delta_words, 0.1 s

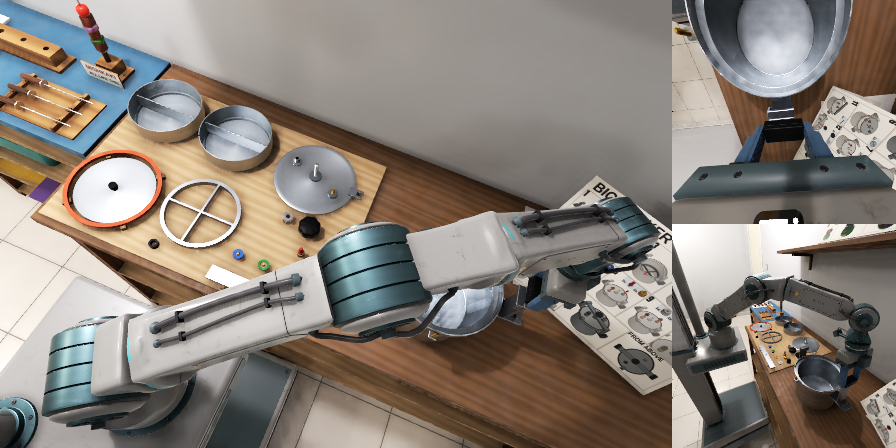R 441 612 202, 13 99 -6, 39 0 92, 53. Base. Camera 1626, 10 88 46, 99 -11 0

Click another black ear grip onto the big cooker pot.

R right 20 down 13 near 9 ccw 1 close 10 B500500500
